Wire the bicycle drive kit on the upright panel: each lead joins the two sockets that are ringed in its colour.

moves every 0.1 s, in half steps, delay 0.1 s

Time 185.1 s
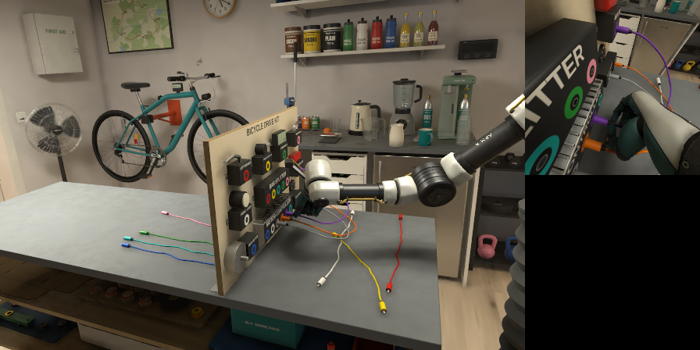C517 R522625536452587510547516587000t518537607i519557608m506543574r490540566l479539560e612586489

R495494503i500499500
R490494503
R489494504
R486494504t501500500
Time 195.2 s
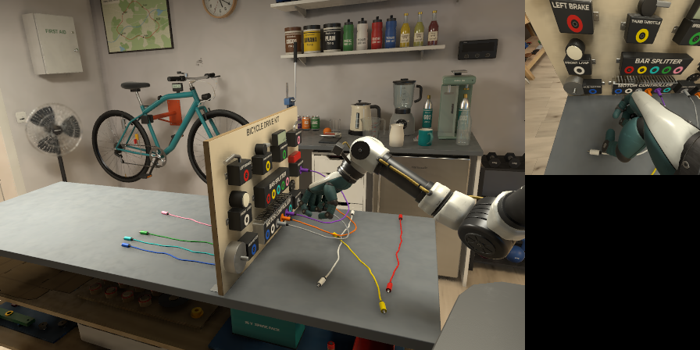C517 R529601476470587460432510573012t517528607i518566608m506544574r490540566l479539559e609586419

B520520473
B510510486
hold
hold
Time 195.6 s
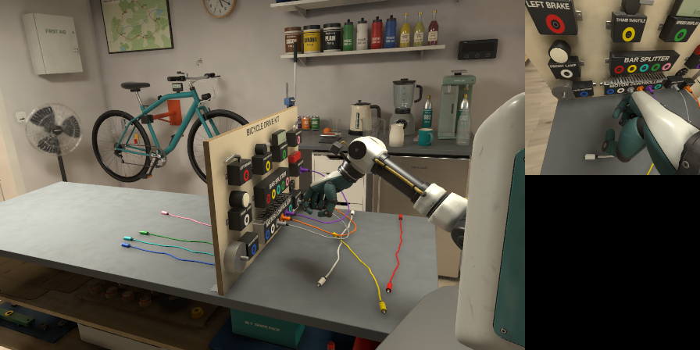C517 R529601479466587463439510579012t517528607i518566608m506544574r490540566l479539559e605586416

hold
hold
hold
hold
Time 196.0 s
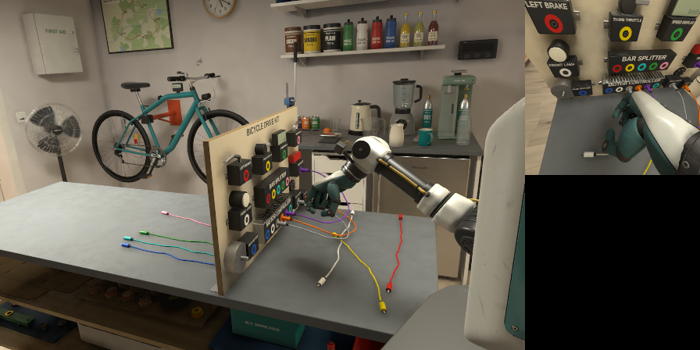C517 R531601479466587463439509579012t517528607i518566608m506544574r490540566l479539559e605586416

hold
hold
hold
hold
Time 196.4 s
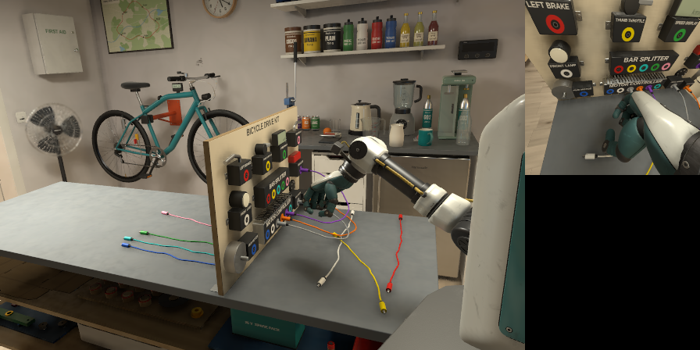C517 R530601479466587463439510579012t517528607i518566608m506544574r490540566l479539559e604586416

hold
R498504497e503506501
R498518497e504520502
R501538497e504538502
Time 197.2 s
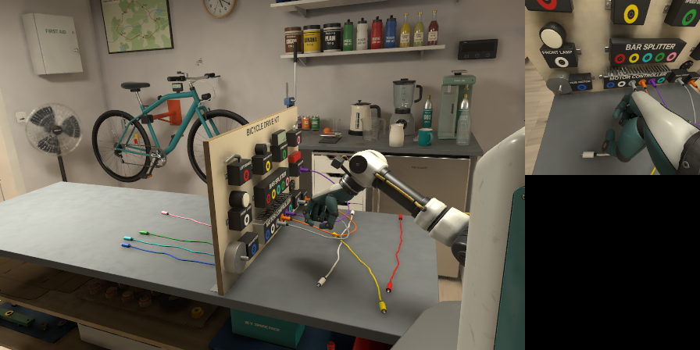C517 R530611479466587463439510579012t517528607i518566608m506544574r490540566l479539559e605595416

R499502498
R501492497
hold
hold
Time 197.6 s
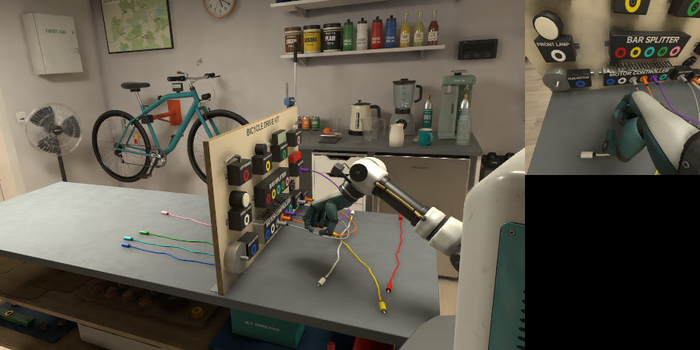C517 R530614479466587463439510579012t517528607i518566608m506544574r490540566l479539559e606600417

hold
R500502496500496500500
R503506493501490502500
R507510491504486502500
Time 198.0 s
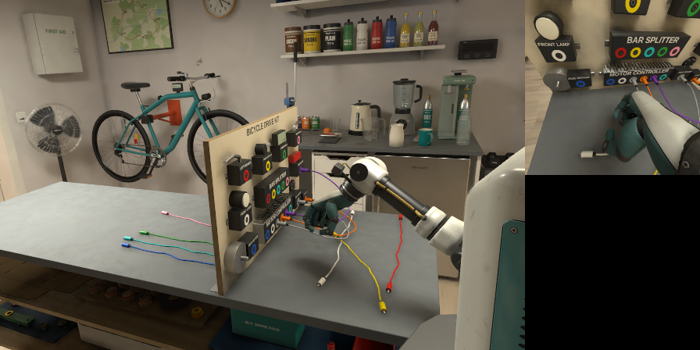C517 R530615479466587463438510578012t517528607i518566608m506544574r490540566l479539559e606600417

R509514492504482502500
R510518489504476502500
R513524487505472504500
R515526486506470506500
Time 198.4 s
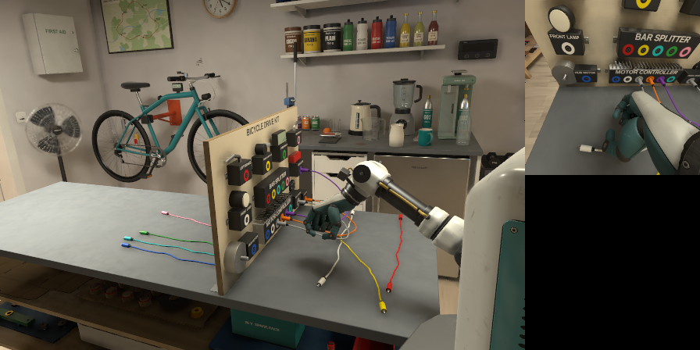C517 R532618478470587461429507570012t517528607i518566608m506544574r490540566l479539559e608599417

R517526485506470506500
R512518486505474504500
R512514488502482503500
R508510490502486503500
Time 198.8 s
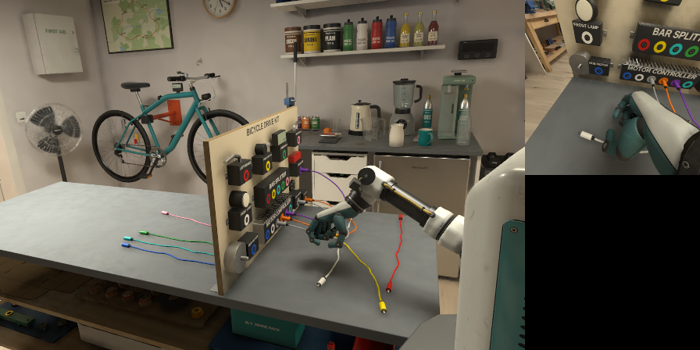C517 R535623475475587458416502555012t517528607i518566608m506544574r490540566l479539559e610598417

R507508491502490503500
R503504493501494502500
hold
R501496497
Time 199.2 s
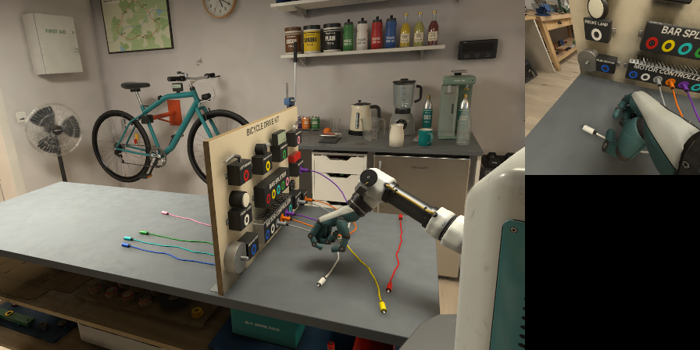C517 R536626474476587457413500549012t517528607i518566608m506544574r490540566l479539559e611598417

hold
hold
R492514479502504499500
R484534461502508499500
R477548446500512500500
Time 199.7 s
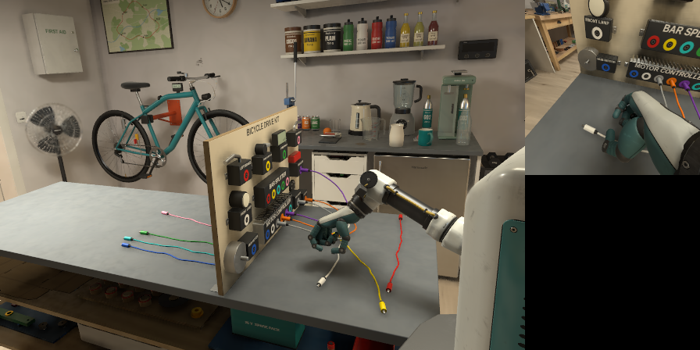C517 R536627472476588458413500550012t517528607i518566608m506544574r490540566l479539559e612598417

R479546445500514500500
R485544460500510500500
R492542479500506500500
R498534492
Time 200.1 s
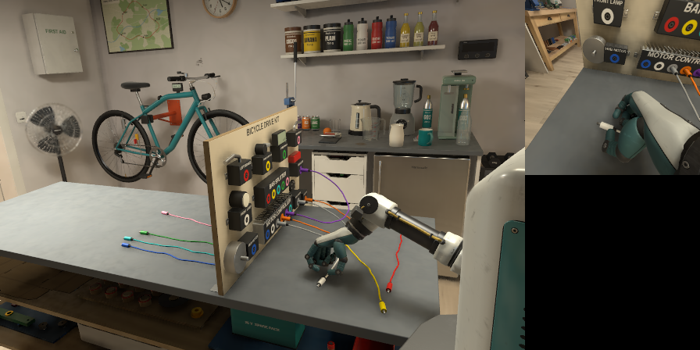C517 R532637464473588460417500556012t517528607i518566608m506544574r490540566l479539559e614606407

R498526497
R499514498
R499510498
hold
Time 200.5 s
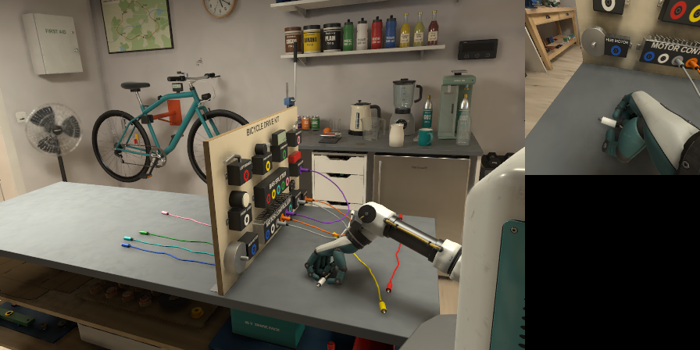C517 R532642463473587460418500557012t517528607i518566608m506544574r490540566l479539559e612608405

R501502497
hold
Rt500505500i500495500
hold
hold
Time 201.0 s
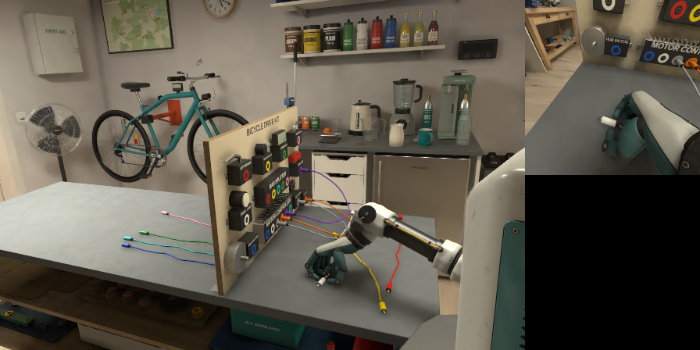C517 R532642464472587460418500557011t518529606i518565607m506544574r490540566l479539559e612608405

Ri500495500
hold
Rt499498500i500496500
Rt499496500i500496500
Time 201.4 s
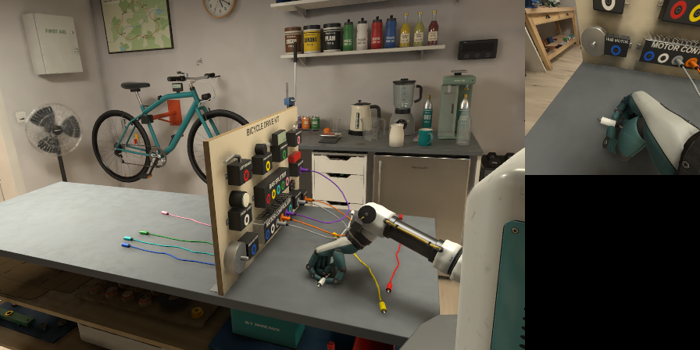C517 R532642464472587460418500557003t518533606i518559607m506544574r490540566l479539559e612608405

Rt499499500i500499500
Rt500503499i500498499m500500499r500500498l500501499
Rt500506499i501497498m500500497r500500497l500500497
Rt500506498i501496498l501500497
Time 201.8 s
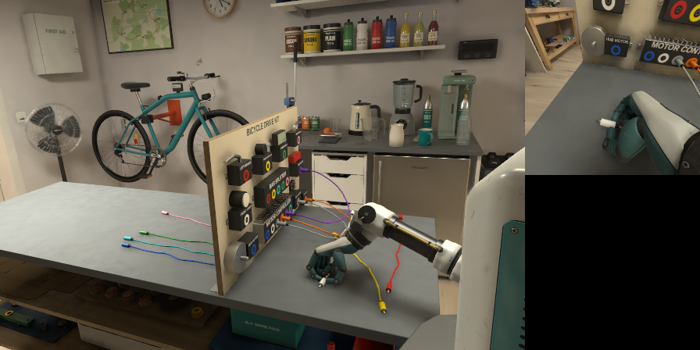C517 R532643464472587460418500557004t518532606i519557607m506544574r490540566l479539559e612608405

Rt500505498i501495498m500500497r500500497l501501497
Rm500500497r500500497l501501497
Rt500505499i501494498m500500497
Ri501495498m500500497r500500497l500500498
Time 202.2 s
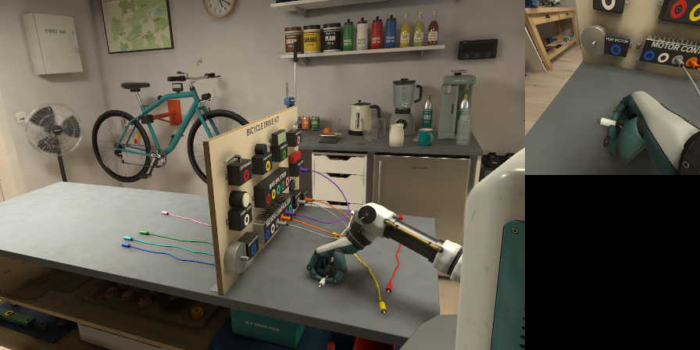C517 R532643464472587460418500557001t518534605i519557607m507544570r491540562l479540555e612608405

R499498498t500506498i501493497m500500497l500500498
R499492498t500509496i501491495m500500497r499500497
R499484498i501490495m500500497r499501498l500501498
R499472498i502491496m500500497
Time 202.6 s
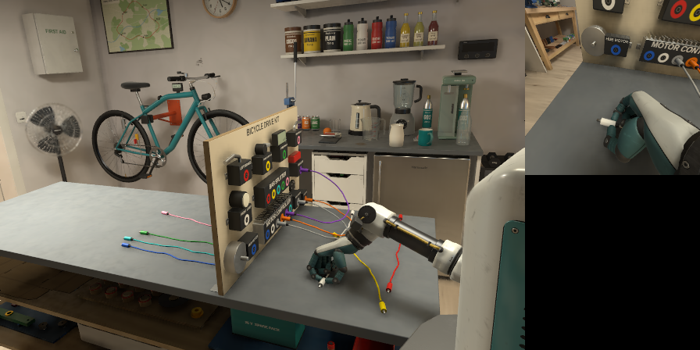C517 R532642464473587460418500557001t518534606i519556607m507544566r490540559l479540553e612608405

R501462497t501505498i501494498r500501498l500501499
R504446500i501495498m500501498r500501499l500501499
R508434505497500499500t501504498r500501499
R516416516496502500500r500502499
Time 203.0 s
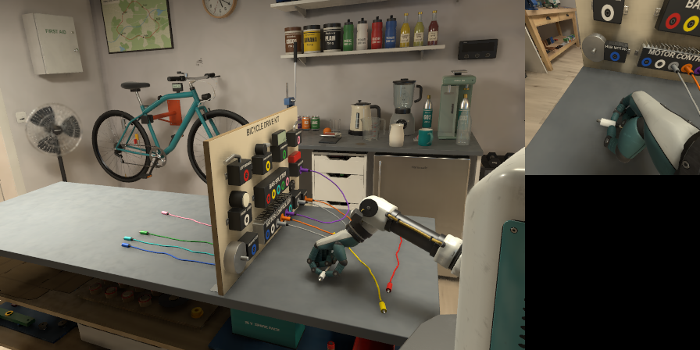C517 R532636464473587460418500557001t518534606i519556608m507544563r490541557l478541551e614606407

R525406522495504499500
R534396526493504497500
R537390527492504498500
R539388526492506498500
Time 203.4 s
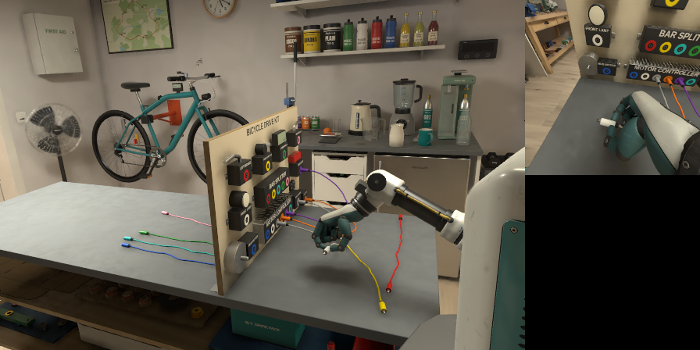C517 R537619468473586458419503558001t518534606i519556608m507545563r490543556l478542551e620597415

R540386525492506498500
R543388521492506498500
R544388518492508498500
R544388515493508500500
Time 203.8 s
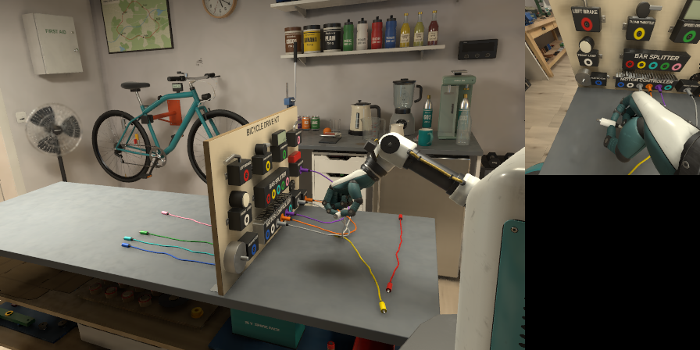C517 R545597473472584454421507561001t518534606i519556608m507545562r490543556l478542551e628582423

R545388513493510500500
R547388512493510500500
R549390508494510501500
R550390505493510504500t500505497i501494496
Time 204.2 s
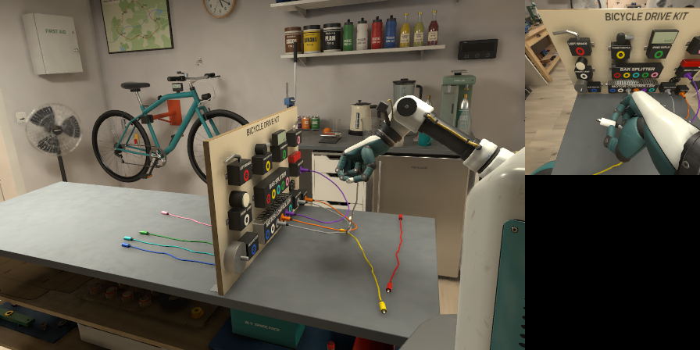C517 R554576476469582452426511566001t518534606i519556608m507545562r490543556l478542551e634567427

R550390502493512504500t500507497i501493496
R550388498493514504500t501508497i502492495
R548390495496514505500t501509496i502491495
R546386491495516508500t501510495i502490494
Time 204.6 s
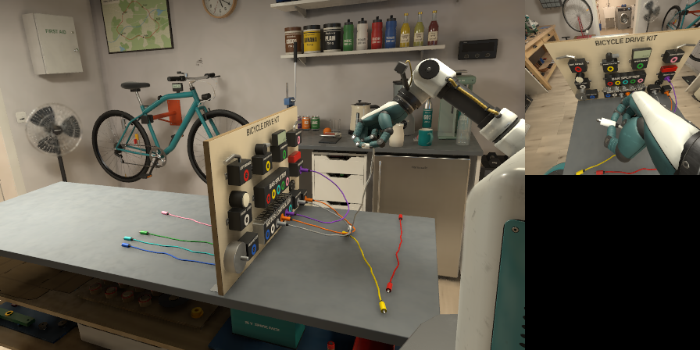C517 R563554478463579451431512571001t518534606i519556608m507545562r490543556l478542551e639554427

R536388490497518511500
R506390487498522515500
R469400488500524519500
R428420489502526520500
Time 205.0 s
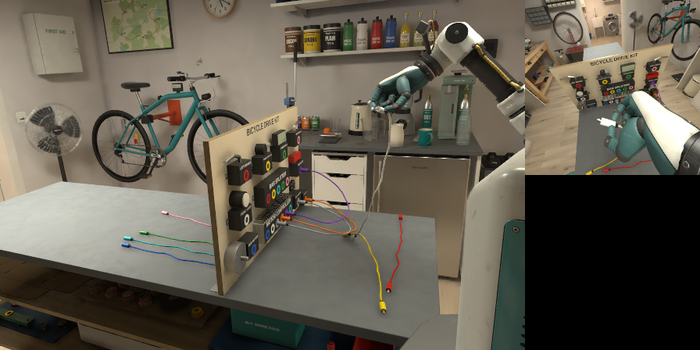C517 R570533476452575455440509579001t517535606i519556608m507545562r490543556l478542551e642547427

R403440493509528518500
R390458491513530518500
R390464487516530519500
R398472482516530519500
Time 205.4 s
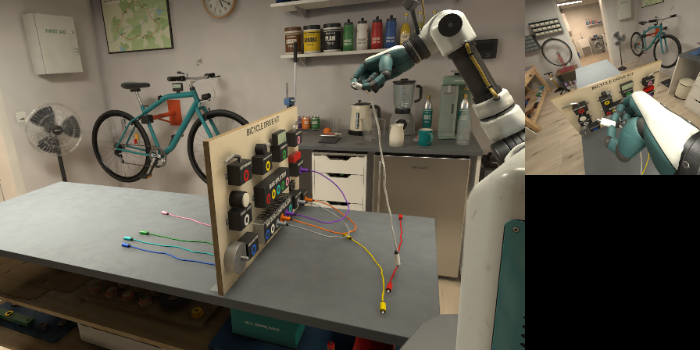C517 R553520475435570469456498590001t517535606i519556608m507545562r490543556l478542551e627554434

R411476479517530518500
R427480476517532518500
R441480472520530518500i502491495
R458480469520530518500i502490494
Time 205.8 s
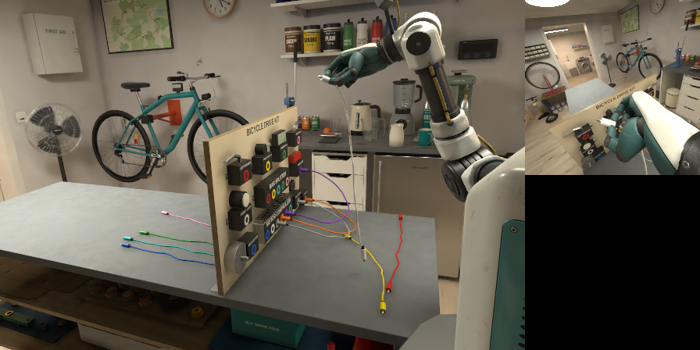C517 R535515473423563491476484596001t517535606i519556608m507545562r490543556l478542551e604565438

R472482468520530518500
R485482467517530518500t502510495
R492482467517530518500
R500482465517530518500
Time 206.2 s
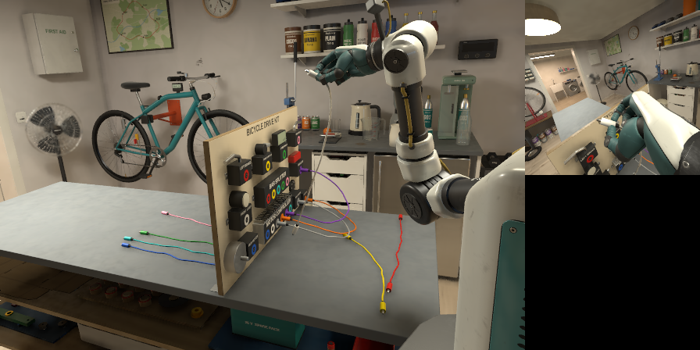C517 R528512468416552515498470595001t518535606i519556607m507545562r490543556l478542551e582574433

R503486463516530519500
R509492460512530516500
R511504461505528513500
R509536476496528505500
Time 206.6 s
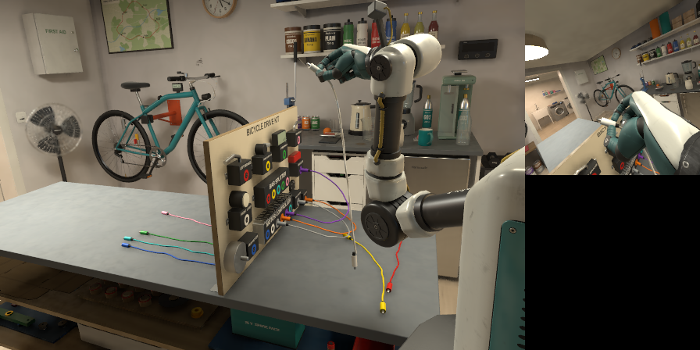C517 R529509462415538536521462590001t518534606i519556607m507545562r490543556l478542551e558580422

R500572496488526496500
R491596520484520489500
R483604534484516484500
R482604544484512484500t501509496i502491495
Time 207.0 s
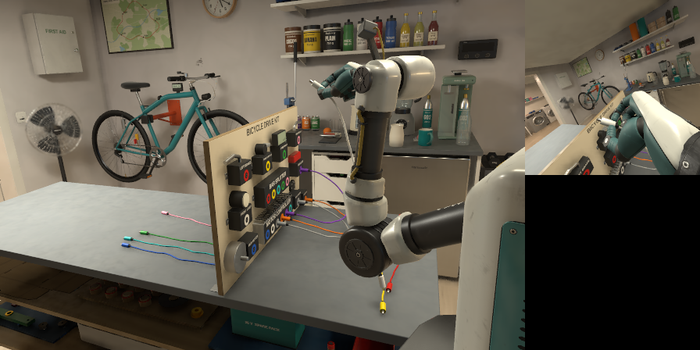C517 R529521461422541548536467587001t518534606i519556607m507545562r490543556l478542551e547588407

R483604545485510483500t501505498i501494497
R486602546485510483500t501504498i501495497
R489604544485510483500
R491604543484510484500
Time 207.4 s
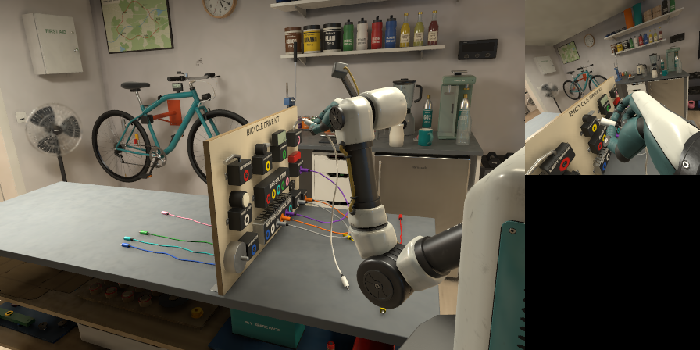C517 R527542470431554548539472588001t518534606i519556608m507545562r490543556l478542551e555600401

R492604542485510483500
R495602543484508481500
R497604541485508483500
R500604542485508483500
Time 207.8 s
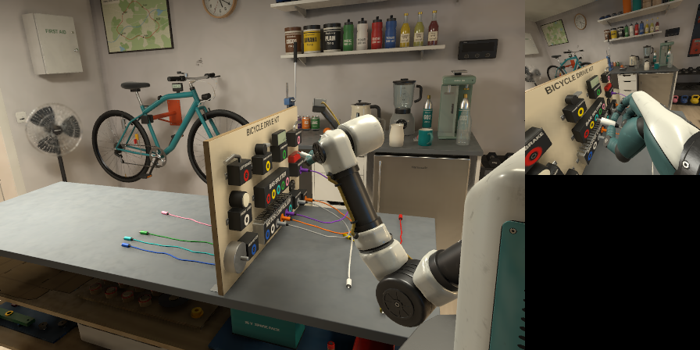C517 R525564479441567546542477588001t518534606i519556608m507545562r490543556l478542551e563606398

R499606540486508485500
R499602540486508485500t500505498
R500604539487506487500
R503604540488506488500
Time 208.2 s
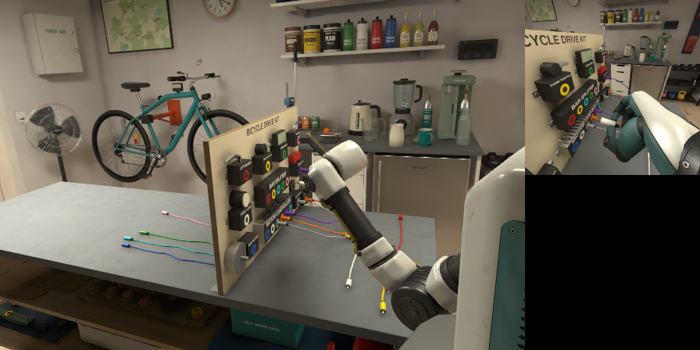C517 R525586488451577541544481588001t518534606i519556608m507545562r490543556l478542551e569610398

R503606540488506488500t501506497i501494497
R500604539491506489500t501508496i501493496
R493600539492504491500t501509496i501492496
R478586534496502493500t501510496i501491495
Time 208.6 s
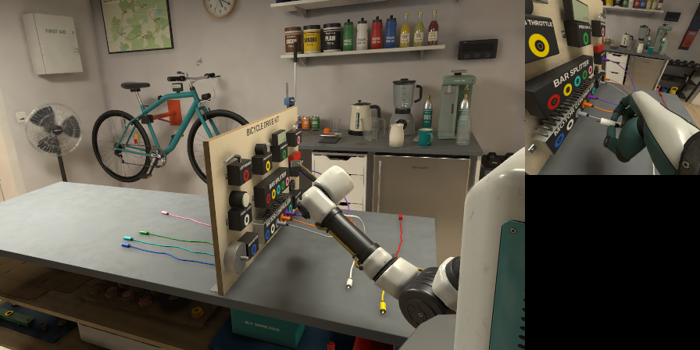C517 R526608497459584536546485587001t518534606i519556608m507545562r490543556l478542551e573611398

R465566530498502497500t501511495i502490494
R455542522
R454522516
R458510511
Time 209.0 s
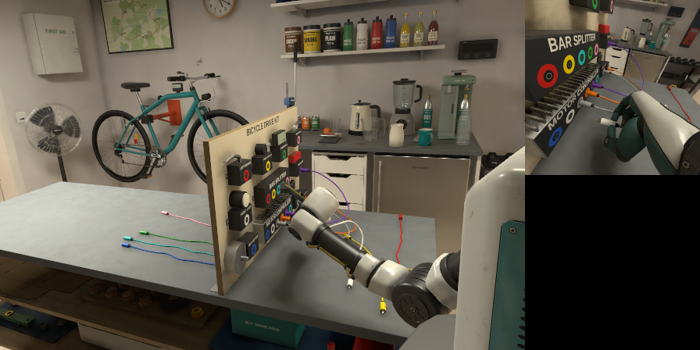C517 R521623503463586535547486587001t518535606i519556608m507545562r490543556l478542551e569608399

R468506510t501507497i501493496
R483502506t501504498i501495497
hold
R499496498
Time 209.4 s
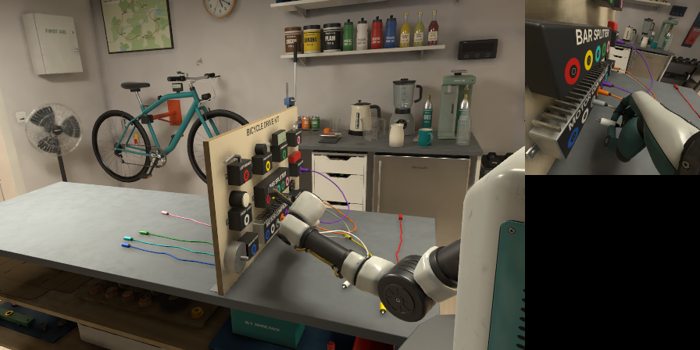C517 R514626506462586535547485587001t518534606i519556608m507545562r490543556l478542551e563605401

Ri501495498
hold
R495496499500504500500
R483494503500508500500
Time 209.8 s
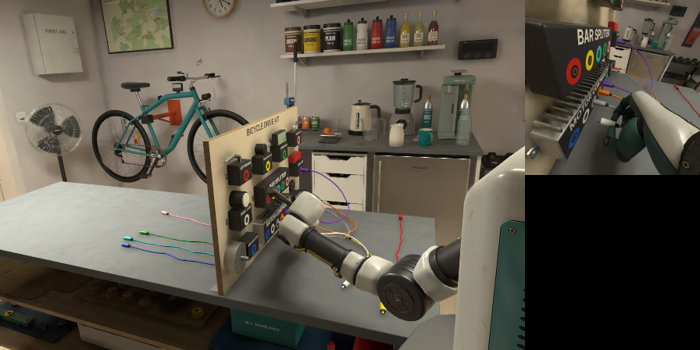C517 R514626506462586535547485587001t518534606i519556608m507545562r490543556l478542551e563605401

R477494504501510502500
R477494504
R483496503
R488494503
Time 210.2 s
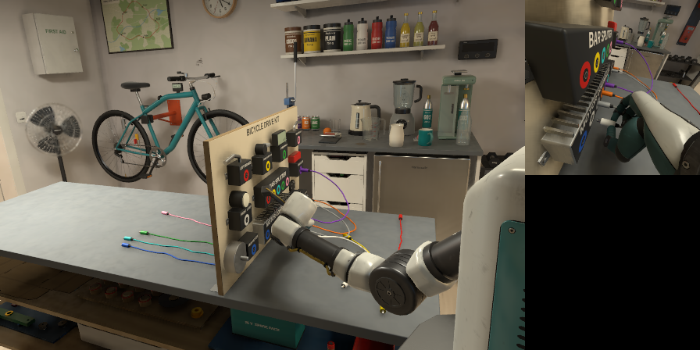C517 R510626507464586537552486584001t518534606i519556608m507545562r490543556l478542551e559602402

R489496502
R489496502
R489494502
Rt501506498i501494497
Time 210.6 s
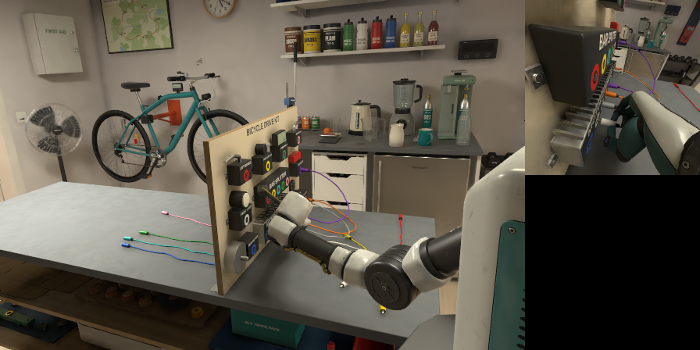C517 R508626508464586537552486584001t518534606i519556608m507545562r490543556l478542551e557600403

Rt502507497i502493496
Ri501492495
Rt502509496i501491495
R495496499t503512494i502488492m500500501
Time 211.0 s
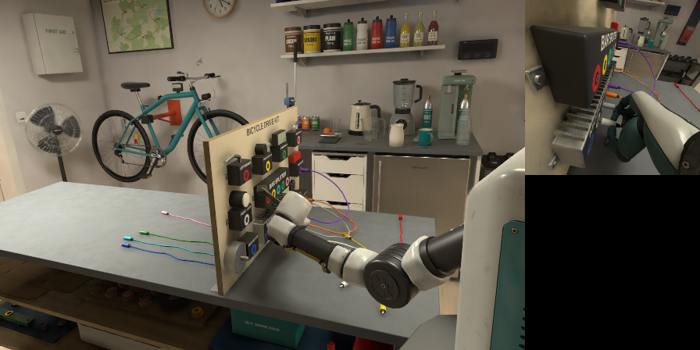C517 R508625509464586537552486584001t517535606i519556608m507545562r490543556l478542551e557599403

R487494501t504519489i504482488r500500501l500500501
R478494502t504522486i505479484
R472492503t504523486r499500500
R471492501i505478484
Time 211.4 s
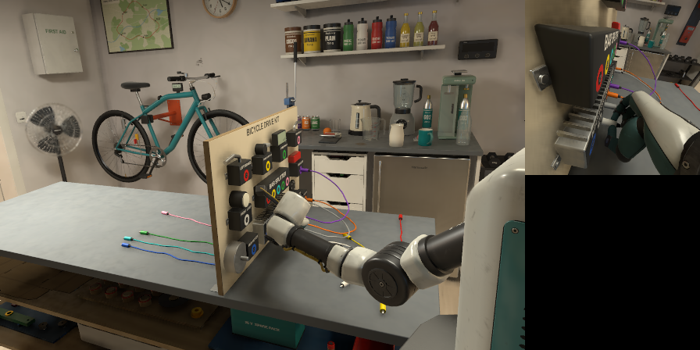C517 R507626509464586537552485584000t516536605i519556607m507545563r490543557l478542551e556598404

R475490501m500500499l500500499
Rt505522486
R488492500
R495492499
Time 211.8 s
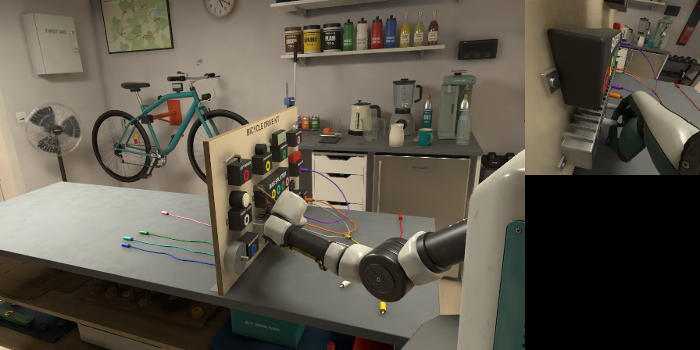C517 R506625509464586537552485584000t515536605i518557608m507545563r489543556l478542551e554597404

R495494499
R495494499
hold
hold
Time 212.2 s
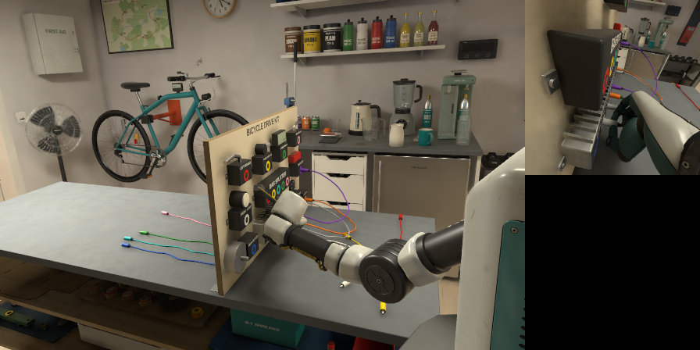C517 R506625509464586537552485584000t515536605i518557608m507545562r489543556l478542551e555598404

R496494498t503512494i503487493
R500494496t500501500i500499500
Rt500498500i500502500
Rt500496500i500504500
R500496496t501493500i499507499m500499503r500499502l500499501
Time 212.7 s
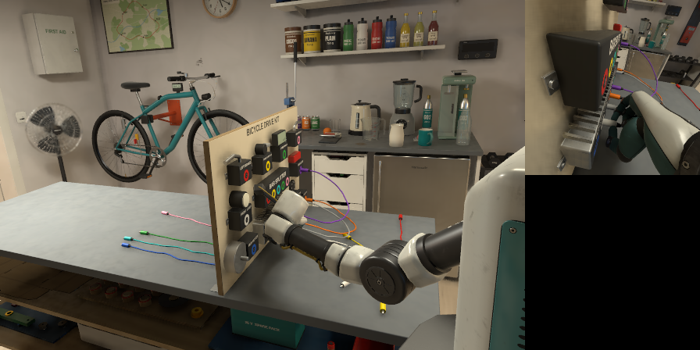C517 R506625509463585537552485584002t515535606i518559609m507545562r489543556l478542551e555598404

R501494495t502494501i499506499m500499507r500499504l501497503
R506490494t502498500i499504499m500499509l500499504
R506486494t502500500i500501500r500499506l501499503
R508478490i500499500m500500505l501500506
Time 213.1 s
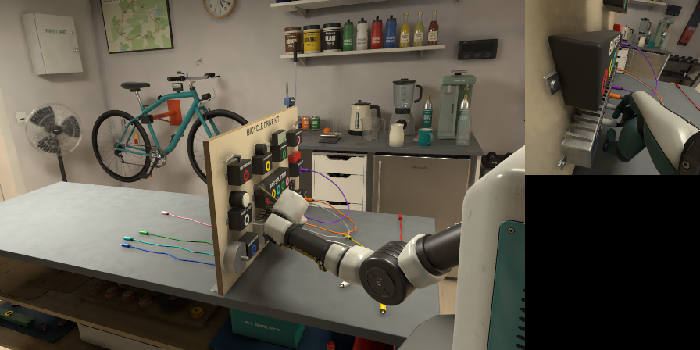C517 R506624509463585537552486584010t517529606i517565607m507543570r489542560l478540554e555598404

R512470486r501499504
R521452476r500500502
R529440471500496500500t500498500i500501500r500500502
R543450470498484501500
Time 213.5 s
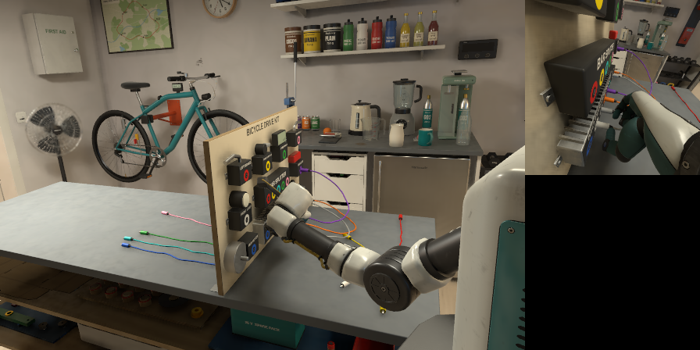C517 R509618506463585537551486585009t518530606i518564608m507543574r490541565l479539559e557600402

R555474472497472502500
R559496474497464502500i500501500
R556504476498462501500
R551510476497460499500
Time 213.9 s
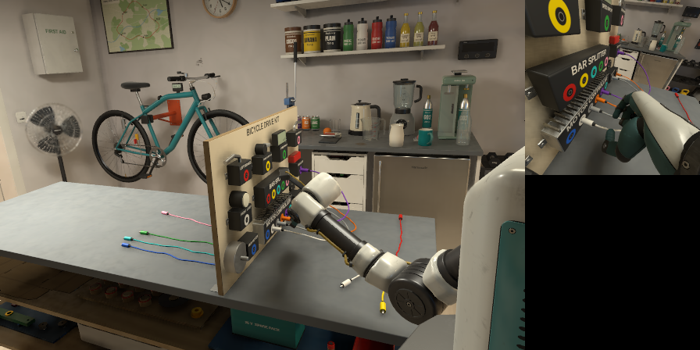C517 R519614501456585528535488593012t518528606i518566608m507544574r490541566l479539559e569607401

R548512476497460499500
R547514474496460500500
R546514472497462502500
R545514471496462500500
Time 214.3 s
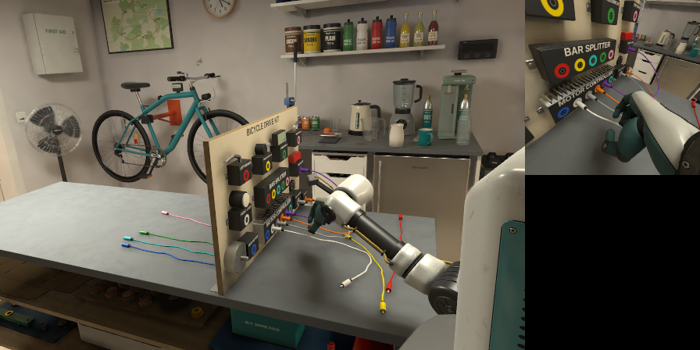C517 R529617496451586513509490599012t518528606i518566608m507544574r490541566l479539559e589611403

R544514469496460500500
R543514467497460499500
R547514465496460498500
R545512462495462499500
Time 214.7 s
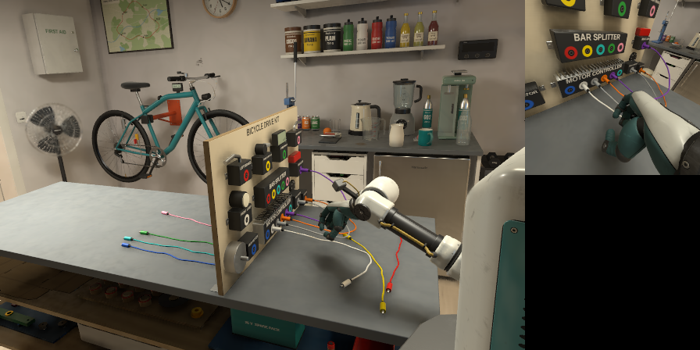C517 R537621489450586498482491598012t518528606i518566608m507544574r490541566l479539559e611608405

R545508459495462499500
R544508457495462499500
R546508456495460496500
R543508455495462496500
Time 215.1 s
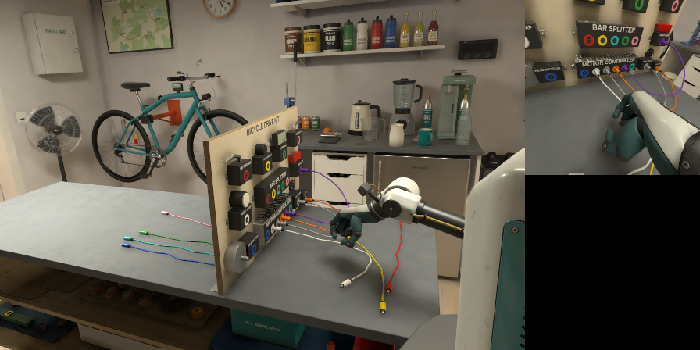C517 R547623481454587483457495590012t518528606i518566608m507544574r490541566l479539559e633596408

R539506456495466496500
R530504461496472498500
R524502469496478498500
R516502476496484498500
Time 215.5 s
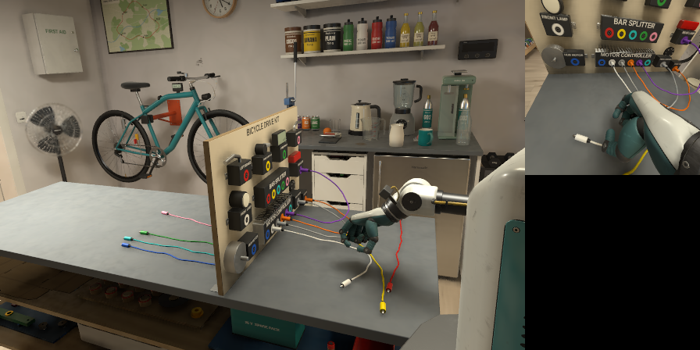C517 R554625473461587471438498579012t518528606i518566608m507544574r490541566l479539559e647579412

R512500481497488499500
hold
hold
hold
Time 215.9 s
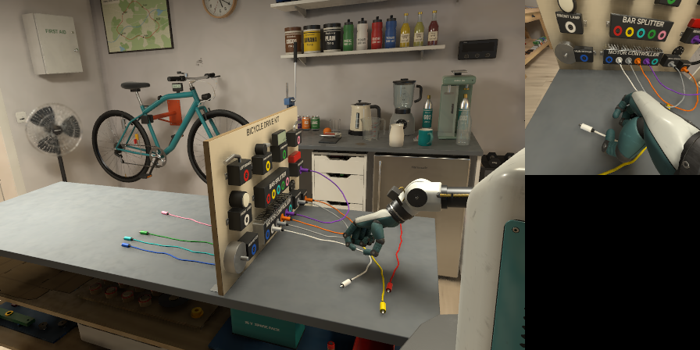C517 R557625470464587467433500574012t518528606i518566608m507544574r490541566l479539559e650571414

hold
hold
R499498498
R499500498
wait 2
